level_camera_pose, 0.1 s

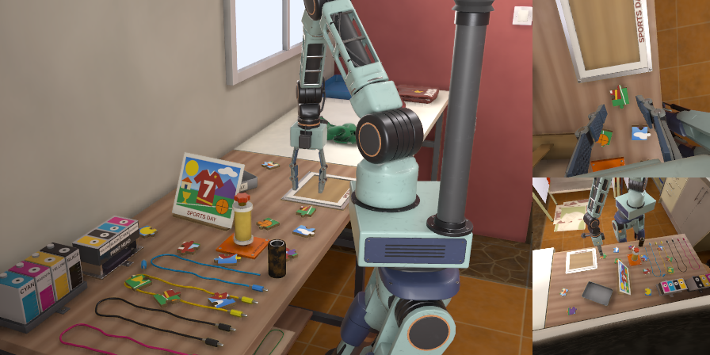R 115 701 1681, 0 100 0, 95 0 -32, 66. Base. Camera 795, 0 37 93, 100 1 0
R529675670500600500595500468066 B500500500

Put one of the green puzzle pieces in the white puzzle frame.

R525680671500600501593501463066
